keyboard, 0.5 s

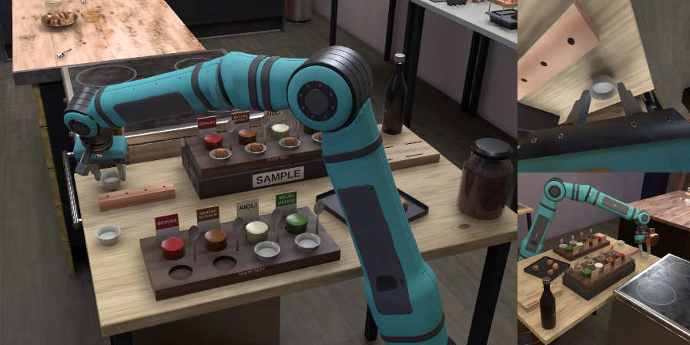R -357 744 1292, 1 91 41, -100 1 2, 49. Camera 1587, 0 50 87, 100 0 0

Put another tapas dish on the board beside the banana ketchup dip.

> d48 r56 s57 x3
